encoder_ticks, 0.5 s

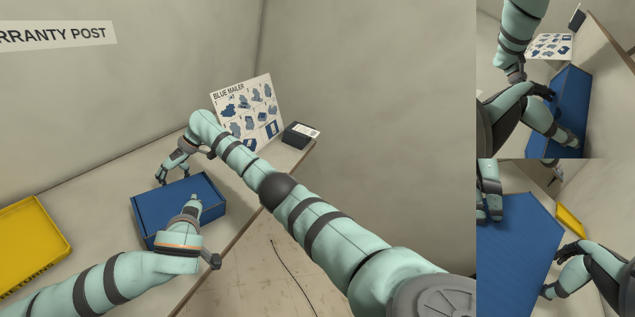R joints 72 24 -23 49 109 -106 -36, 630 -104 65, 3 0 -100, -2 100 0, 53, tips 13 7 104, 18 72 105, 3 72 105. L joints 65 14 -64 107 36 -104 84, 473 -105 66, 41 5 -91, -77 55 -32, 81, tips 13 7 104, 18 -90 104, 3 -85 105. Torso joints 209. Base. Head -28 30. Camera 163 -43 522, 67 -41 -62, -46 -88 8
2867,2320,1792,2600,3283,847,1643,53,13,7,104,18,72,105,3,72,105,2785,2209,1315,3270,2456,861,3002,81,13,7,104,18,-90,104,3,-85,105,209,0,0,2048,1729,2390

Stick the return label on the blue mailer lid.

2866,2321,1791,2605,3284,845,1647,53,13,7,105,18,72,105,3,72,105,2806,2208,1343,3289,2506,816,3006,79,13,7,104,17,-85,105,3,-85,105,208,0,0,2048,1729,2390
